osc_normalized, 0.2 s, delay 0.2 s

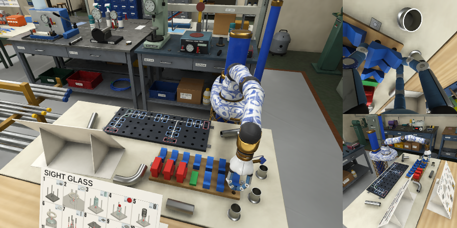R 753 40 80, 18 -2 -98, 98 0 18, 50, tips 0 -79 146, 9 5 147, -9 5 147. Base. Camera 1298 -78 818, -77 -21 -60, -25 97 -1

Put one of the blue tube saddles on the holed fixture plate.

[-0.055, -0.080, 0.078, 0.005, 0.013, 0.069, 0.51, 0.000, 0.000, 0.000, 0.000, 0.000, 0.000, 0.000, 0.000, 0.000, 0.000, 0.000, 0.000]
